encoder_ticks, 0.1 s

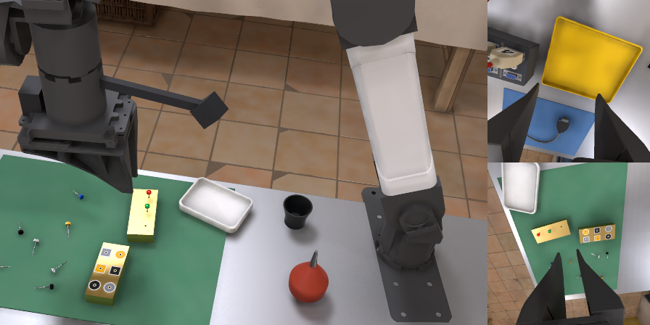R joints -3 22 81 78 88 3, 384 -309 109, -2 3 -100, 11 99 3, 21. L joints 0 27 72 83 88 -4, 397 297 115, -5 -4 -100, 6 100 -4, 75. Camera 320 157 609, -8 -70 -71, -100 4 8
2015,2303,2966,2936,3052,2085,21,2046,2359,2871,2994,3045,2007,75

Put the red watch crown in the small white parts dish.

1967,2200,3129,2808,3055,2087,14,2046,2359,2871,2994,3045,2007,75
